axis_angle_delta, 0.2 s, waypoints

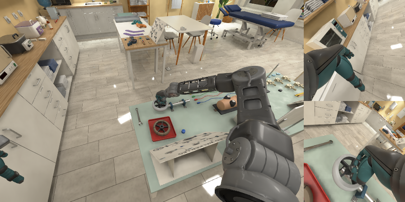R 454 -630 92, -2 1 -100, 92 -40 -2, 1, tips 18 35 106, 19 58 108, 6 44 67, -10 40 59. L 600 60 391, 0 0 -100, -100 0 0, 96, tips 15 12 123, 21 -106 124, 4 -106 125, -13 -107 122. Head -60 47. Camera 201 -69 767, 35 -59 -73, -86 -51 0

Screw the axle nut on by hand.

right position: -0.3 0.1 0.0; rotation: -0.01 0.00 -1.00 32.7; gripper: 0.0; thumb: 0.1 0.6 -0.2; index: 0.1 -0.9 -0.5; middle: 0.0 0.1 -0.4; ring: -0.1 0.2 -0.3
left position: 0.0 0.0 0.0; rotation: 0.00 0.19 0.98 0.1
head: 0.2 0.0
